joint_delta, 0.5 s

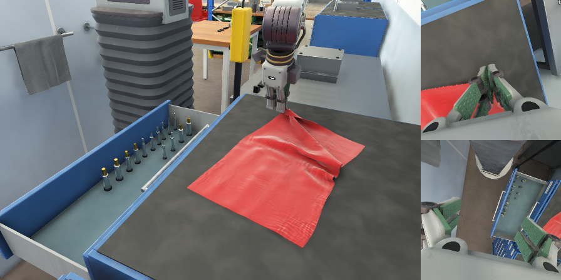R joints 118 13 -81 91 -61 104 -97, 423 75 626, 0 0 -100, 0 100 0, 112. L joints 100 95 -114 90 87 -95 76, 349 677 243, -34 0 -94, -93 17 33, 3. Torso joints 470. Camera 1079 810 565, -77 -35 -52, -42 91 1

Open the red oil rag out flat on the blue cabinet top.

R500500500500500500501500 L465480489531550466550521
